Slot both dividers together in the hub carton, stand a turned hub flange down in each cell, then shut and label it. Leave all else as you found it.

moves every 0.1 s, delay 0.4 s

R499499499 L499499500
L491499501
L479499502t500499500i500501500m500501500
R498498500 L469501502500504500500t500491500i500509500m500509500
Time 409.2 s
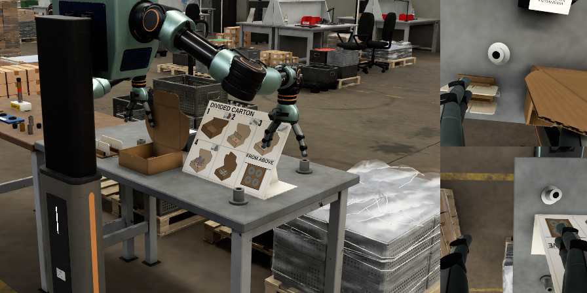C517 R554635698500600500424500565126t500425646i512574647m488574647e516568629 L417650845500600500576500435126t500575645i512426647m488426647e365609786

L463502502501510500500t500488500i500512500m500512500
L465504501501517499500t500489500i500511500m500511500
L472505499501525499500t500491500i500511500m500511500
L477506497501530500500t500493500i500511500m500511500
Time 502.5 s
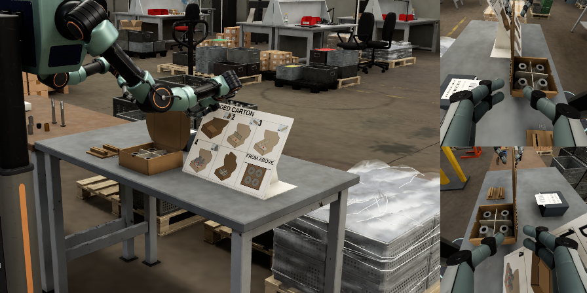C517 R477629793444561555570500571029t500477645i512522647m488522647e447598710 L417629851557562445431500428028t500523645i512478647m488478647e335598820

R492506504t500505499i500496499m500496499 L505506492t500499500i500501500m500501500
Rt500501500i500499500m500499500 L501501497t500497500i500503500m500503500
R499499499t500504499i500497499m500496499 Lt500497500i500503500m500503500
Rt500501500i500499500m500499500 Lt500499501i500502501m500502501
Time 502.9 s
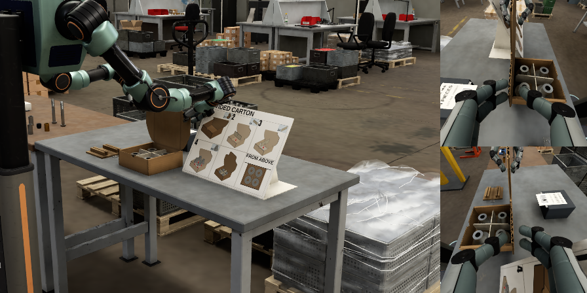C517 R471637801443562555570501571016t500483645i512516647m488516647e444598716 L424637844557561446432500427015t500517645i512484646m488484646e339601815

Rt500504499i500497499m500497499 Lt500497501i500504501m500504501
Rt500503501i500496501m500496501 Lt500497501
Rt500503501 Lt500496501i500506500m500506500
Rt500497501i500497501m500496501 Lt500495500i500502499m500506499
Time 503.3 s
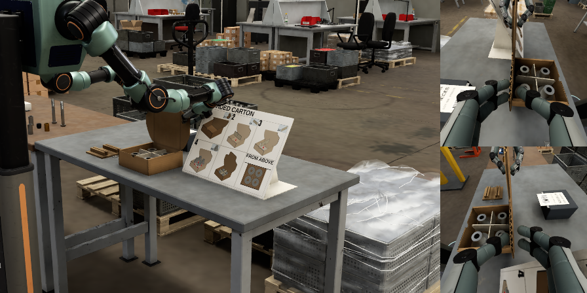C517 R470638802444562555571501571011t500485645i512514646m488513646e442599717 L425638843557562446432500427009t500514644i512487646m488487646e340601814

Rt500497500i500495500m500495500 Lt500495500m500501499
Ri500494500m500495500 Lt500498499i500503499m500502499
Rt500505499i500498499m500498499 Lt500496497i500506498m500505498
Rt500509498i500498498m500497498
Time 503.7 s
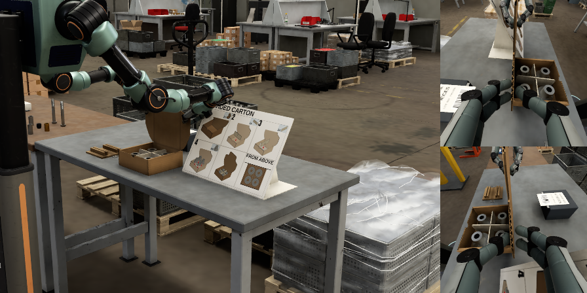C517 R470638802444562555571501571006t500488646i512510647m488510647e442599717 L425638843558562446432500427003t500511646i512490647m488490647e340601814

Rt500502500i500498500m500498500 Lt500495498m500506498
Rt500501499i500497500m500497499
R498499499500501500500t500502498i500495499m500494498 L498499498500499500500
R494500495502506499500t500504498 L495500494501494498500
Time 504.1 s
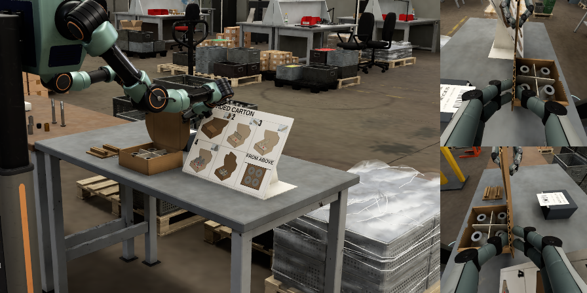C517 R470638802444562555571501571002t500487645i512506646m488506647e442599717 L425638843557562446432500427000t500509645i512492647m488492647e340601814

R488500490503511499500t500505498 L491500490501489497500
R485500487503514499500m500496499 L488500486501487497500
R484500487504515499500 L488501485501486497500
R485501489504514499500 L490501487501486496500
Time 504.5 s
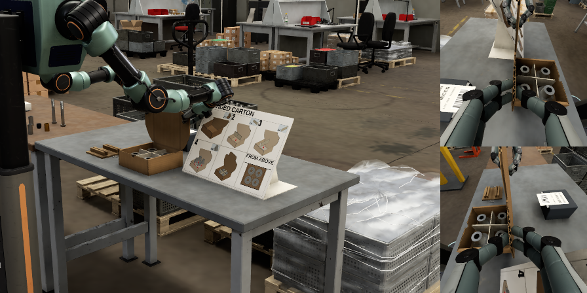C517 R470638802445562556572501570000t500487645i512504646m488504646e442599717 L425638843559562447433500426000t500509645i512492646m488492647e339601813

R485501490504514499500m500494498 L491501487501486496500i500502500
R484501491504514500500 L492502486500486496500
R484502492504514501500 L492503485498486496500
R483503493504514503500 L493503485497486496500
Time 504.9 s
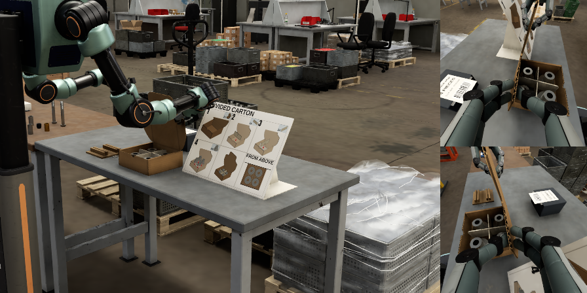C517 R464638797459560569585496553000t500487645i512503646m488506647e432609703 L421639838570560461449504414000t500508645i512493646m488491647e327609804

R483504494504514504500 L494504484497486496500
R484504495504513504500 L496504484496487496500
R484504495504513504500t500502499i500499499m500493497 L496504484496487496500t500498499m500507498
R484504496504514504500t500501500i500499500m500498499 L496504485495486496500t500499500i500501500m500502500
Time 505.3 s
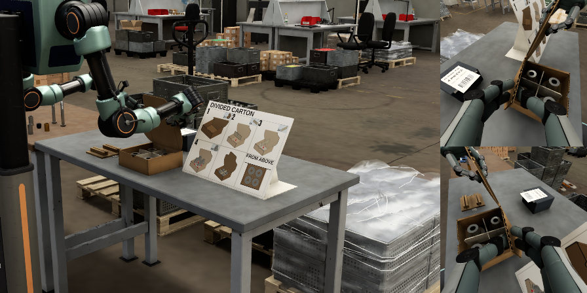C517 R460640793475556579594493534000t500488645i512503646m488508648e420614691 L417640833580556477469506405000t500508645i512494647m488488648e315614792

R485504496504513505500t500499500i500499500m500501500 L497504486495487496500t500501500i500500499m500499500
R487503497504512507500t500498500i500500499m500502500 L499504487494488496500t500502500i500499500m500498500
R488503499504512508500i500499499 L500503489492488496500t500503500m500498500
R489503502504512509500t500499500 L501503490491488497500m500500499
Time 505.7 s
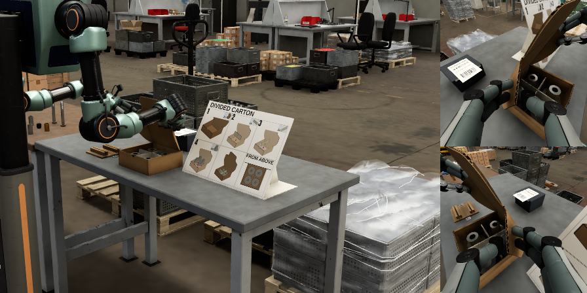C517 R454642790490551585599497514001t500489644i512505646m488508648e407616683 L415642828586551492489503401000t500508645i512492647m488488648e308616779

R490504502503511509500t500503500i500496499m500497499 L502503490491489497500i500502499
R490505501503510509500t500504500i500495499m500496499 L502505490490490496500
R489506501505510510500 L501506489490491495500m500503499
R487508500507508510500i500494499m500496499 L500509487491492494500i500504499m500504499
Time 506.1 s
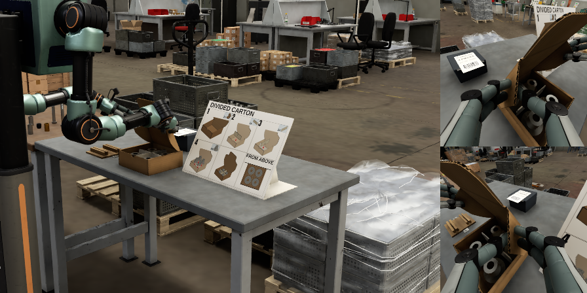C517 R450643789500546589600505497007t500487645i512508647m488513649e395616680 L414643824589546503506495400005t500509645i512489647m488484649e306615766

R486512499508505508500i500493498m500496498 L499513486492495492500i500505499
R486516497508502502500i500492497m500496498 L497516487498498491500m500505499
R487518496507498495500t500504498i500490497m500495498 L494518489505501492500i500506499m500502500
R489518496506496491500t500505497i500489496 L494518492510504494500i500507498
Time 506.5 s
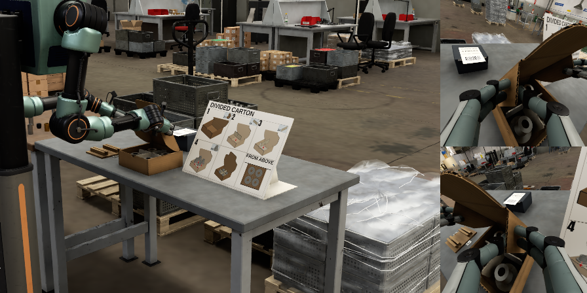C517 R446644790510540591596521480005t500489645i512509647m488512649e386614681 L414645821591540512522479405009t500511645i512488647m488482649e307614757

R492517497505496489500t500504497i500489496m500497498 L495516494512505495500t500501499i500506497m500499500
R493516498504495487500i500488495 L496515495513504496500i500507497
R493515498504495487500t500504498 L497515495514504496500
R494514499503495487500i500487495m500498499 L497513496514504496500i500508498
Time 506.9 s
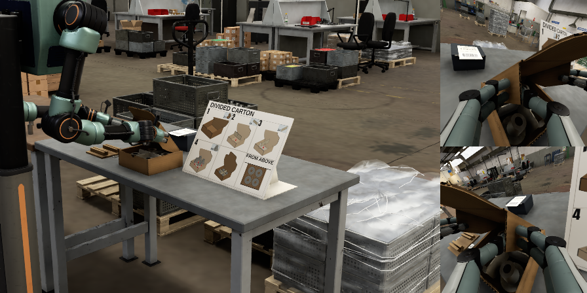C517 R442650787512529595596522481007t500487646i512511647m488511648e381613677 L412651815595529514521477405008t500512646i512487648m488486648e304613752

R495513500502496486500t500505498i500486495 L498512498514503497500
R495512500502496485500i500485495 L499511498514503498500t500499500i500509497
R496512500502496485500i500484495m500500501 L499510498514503498500i500510497
R496511500502496486500t500506497i500483494m500502501 L499510498514503498500
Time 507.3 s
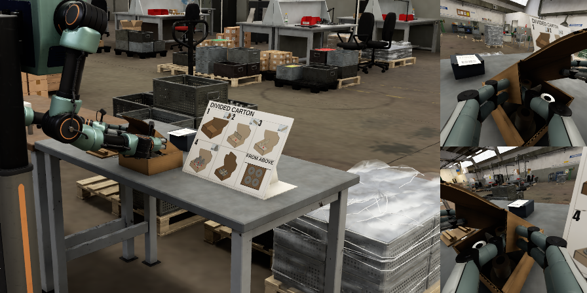C517 R440656784513519597599505486006t500488645i512511647m488511647e381613675 L409657813597520514515496401010t500513645i512486647m488485648e302613753

R496510500501496488500t500502499i500492497m500495500 L499509498512503498500t500503500i500505497m500496500
R497507502500497492500t500503499i500494498m500496498 L500505499508502499500t500512499i500497497m500490499
Rt500507497i500493497m500494497 Lt500513499i500496497m500491499
Rt500507498 Li500494498m500494499
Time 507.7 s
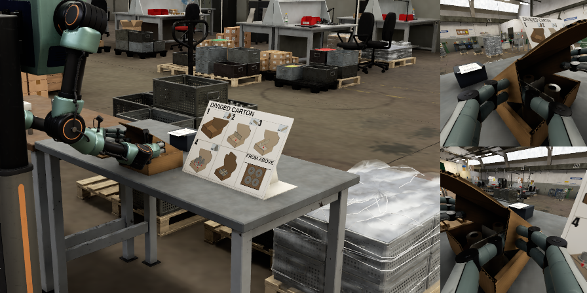C517 R439660782513512598598485489008t500486645i512512647m488510647e383613676 L408661813598513515513516402011t500514645i512486647m488485648e302613755

Lt500503500i500494500
Lt500499501i500494502
R499500502 L499500500
L493502495
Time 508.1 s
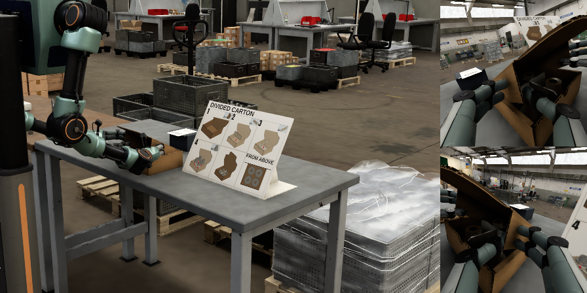C517 R439662782513510599597477490008t500485646i512513647m488507646e385614676 L408663812598511514511525404027t500524645i512483645m488477647e303614757

L486503490
L477501493
L469499499500501500500t500504500i500496500m500496500
L466495505499504502500t500509500i500490500m500491500
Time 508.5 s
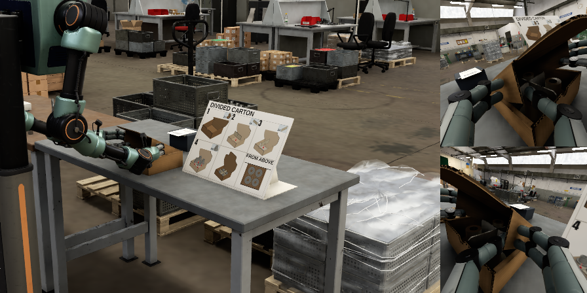C517 R439662782513510599597476490008t500486646i512513647m488507646e385614676 L407663812598511514511525404031t500525646i512477646m488476647e303614757

L469489508499507504500i500491500
L479480508499514509500
L492473507499521514500
L498468507498524517500
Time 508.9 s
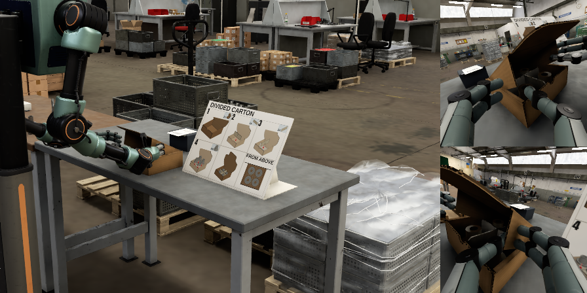C517 R439662782513510599597476490008t500486646i512513647m488507646e385614676 L397663810599512513509525404034t500527646i512475646m488475647e295612755

L500468507498524518500
L502468506498525518500
L504470504497525518500
L511471501498524517500
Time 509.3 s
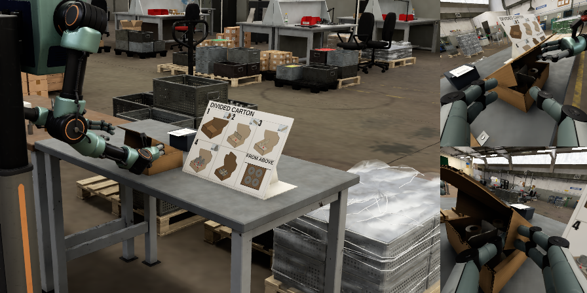C517 R439662782513510599597476490008t500486646i512514647m488507646e385614676 L389654812595527488482523404049t500534646i512467646m488467647e282608766

L520475496498520515500
L530483489499514510500
L535493483499506504500
L537498480499502501500
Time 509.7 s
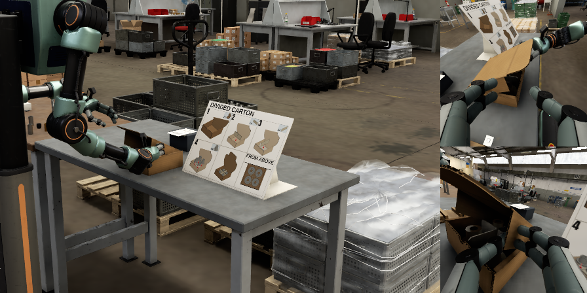C517 R439662782513510599597476490008t500486646i512514647m488507646e385614676 L390641814574550455444509418049t500534646i512467646m488467647e284609786

L535501481
L529501485
L522500489
L512500493
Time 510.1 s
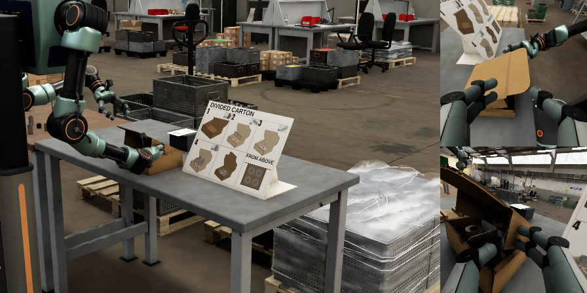C517 R439662782513510599597476490008t500486646i512513647m488507646e385614676 L403636808559557443431500428049t500534646i512467646m488467647e309615788

hold
hold
hold
hold
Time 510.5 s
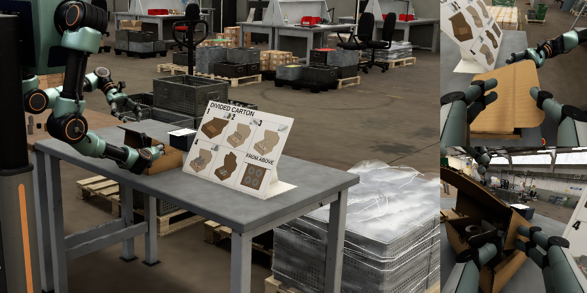C517 R439662782512510599597476490008t500486646i512513647m488507646e385614676 L414637803559557443430500428049t500534646i512467646m488467647e325615780

hold
L499499501
L498500501
hold
L499499500
hold
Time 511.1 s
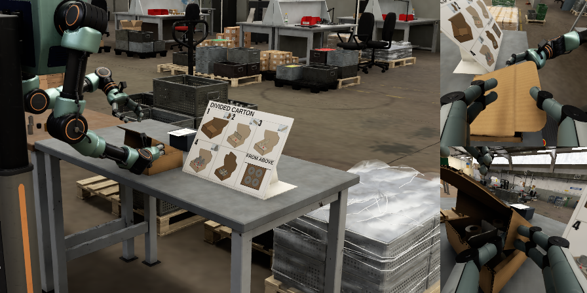C517 R439662782513510599597476490008t500486646i512513647m488507646e385614676 L415637802559557443430500428049t500534646i512467646m488467647e326615779

L499500500
L497507497502500499500
L494514494503500497500
L493515493505500495500
L493513494508500493500
L494512495509500491500
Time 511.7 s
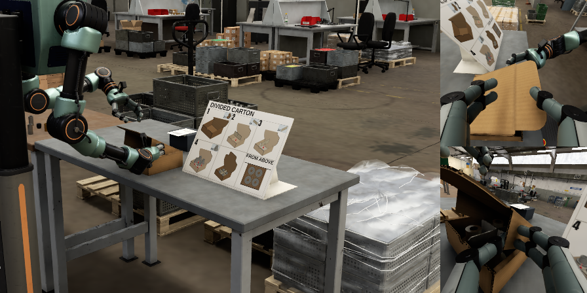C517 R439662782513510599597476490008t500486646i512513647m488507646e385614676 L415637802559557443430500428049t500534646i512467646m488467647e326615780

L495511496509500491500
L497511498510500491500t500501500
L498512499510500491500
L499512500510500490500
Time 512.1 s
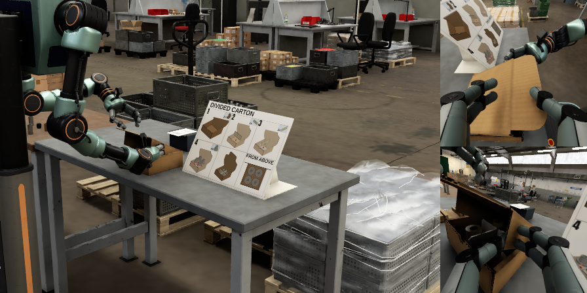C517 R439663782513510599597476490008t500486646i512513647m488507646e385614676 L413643800563557447431511429049t500534646i512467646m488467647e321616774

L499511500509500491500
L499511501509500491500
L500511501510500491500
L500511501509500491500
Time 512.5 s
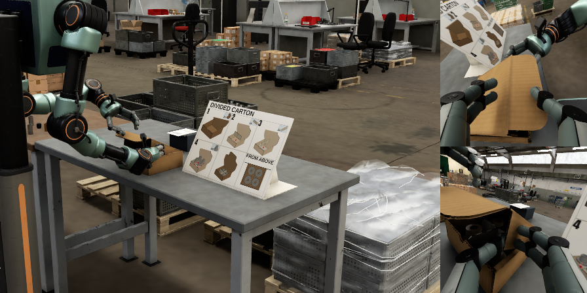C517 R439663782513510599597476490008t500485646i512513647m488506646e385614676 L412647799570555455433529432050t500534646i512467646m488467647e316616768

L501508502508499492500
Rt500503498i500496499m500502500 L500506502505499495500
Rt500496499i500504500m500510501
Rt500491500i500509500m500516501
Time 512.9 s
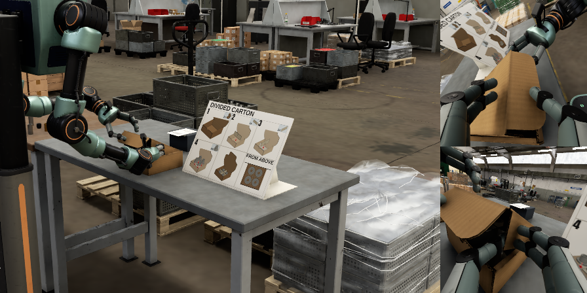C517 R439663782513510599597476490008t500485646i512513647m488506646e385614676 L412651799577551462438547437049t500533645i512467646m488467647e312616765

Rt500490500i500510500m500515501 Lt500502500
Ri500509500
Rt500495500i500504500
R499500500
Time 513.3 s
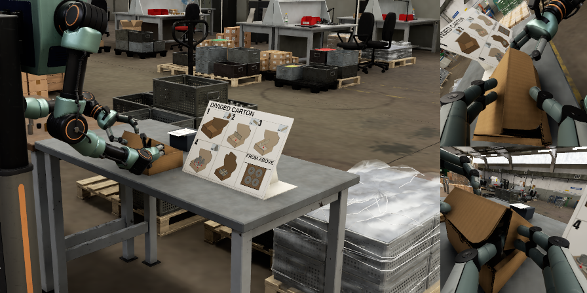C517 R439663782512510599597476490008t500485646i512513647m488507645e385614676 L413653799581548466442556441049t500533645i512467646m488467647e310616763

R498500500 Lt500499500
R493502496500499500500
R489504490499498500500
R491503481 Lt500498500
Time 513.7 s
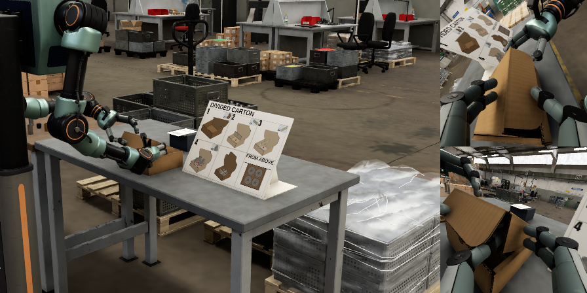C517 R439662783512510599597476491031t500476646i512524647m488523647e385614677 L413653800581548466442556440051t500536645i512467646m488467647e310616763

R497501473t500501500
R503498467
R508493465 L501500500501500500500t500498500
R513483469 L502502501503500497500
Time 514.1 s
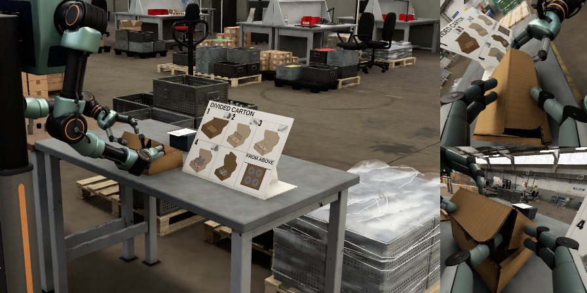C517 R436664781510511599597476493033t500474646i512524647m488523647e384613675 L413654800581548466442556440051t500536645i512467646m488467647e310616763

R516474476 L502504503506500494500t500498500
R517469482501500499500 L503507504507500493500
R517468484 L504508504507500493500t500498500
R513474488500500500500 L504509505
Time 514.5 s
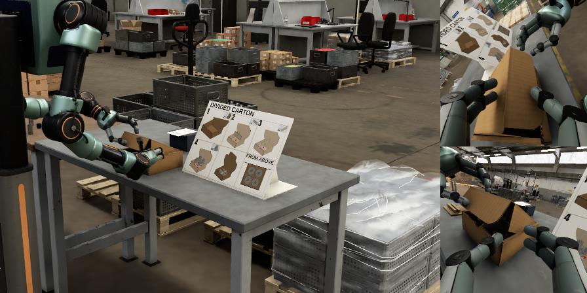C517 R437663767509511599597476494032t500475646i512524647m488523647e385610664 L413654800581548466442556441050t500535645i512467646m488467647e310616763

R509480492 L504511505501500500500
R505489496 L503510504497500503500
R502496499 L502508502494500506500
L501505502493500507500
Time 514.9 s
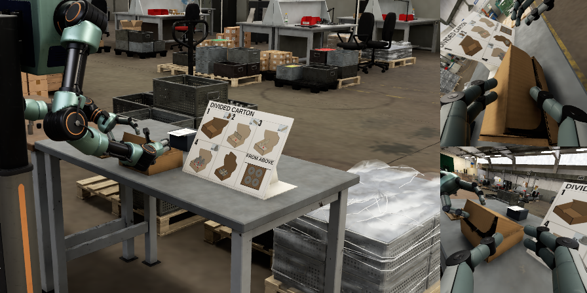C517 R445650758509511599597475494032t500475646i512524647m488523647e392605650 L414656801585543470448566446049t500534645i512467646m488467647e310615763

L501504501493500507500
L501505501493500507500
L501504501493500508500t500498500
L500504500493499508500
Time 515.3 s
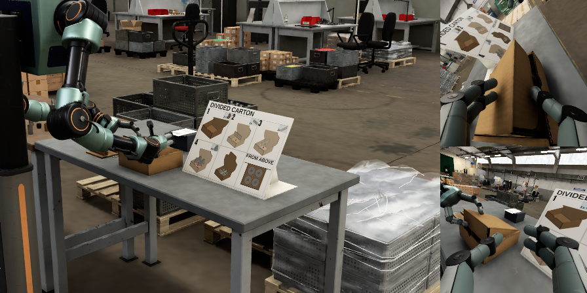C517 R448645755509511599597475494032t500475646i512524647m488523647e395602645 L415660802583545468445562444049t500534645i512467646m488467647e312616766

L500503500493499507500i500502500
Lt500493498i500504499m500505499
L500501501498500502500
hold
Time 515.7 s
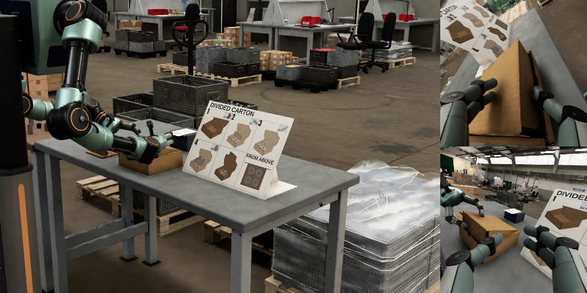C517 R448645755509511599597475494032t500475646i512524647m488523647e395602645 L415662802579549464440552439052t500536646i512467646m488465647e315616769

hold
hold
hold
R500500502
